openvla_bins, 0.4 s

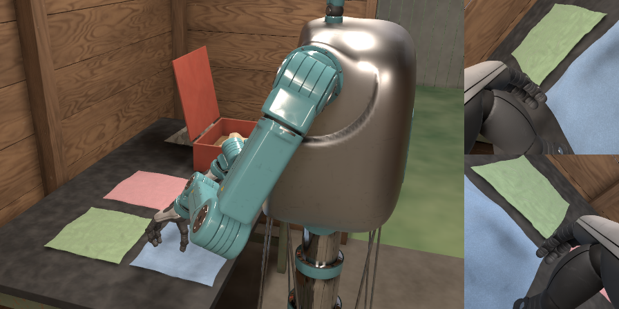R -99 168 1450, -2 92 39, -96 -12 24, 61, tips 15 8 124, 21 84 125, 4 85 125. L -167 240 1279, -2 92 39, 91 17 -37, 61, tips 15 -9 124, 21 -85 125, 4 -86 125. Base. Camera 1618, 1 -92 -39

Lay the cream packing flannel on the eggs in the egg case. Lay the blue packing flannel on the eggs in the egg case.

131 162 143 128 129 128 165 128 128 128 128 129 128 128 128 128 131 161 143 129 128 129 164 128 129 128 128 127 128 128 129 128 128 128 128
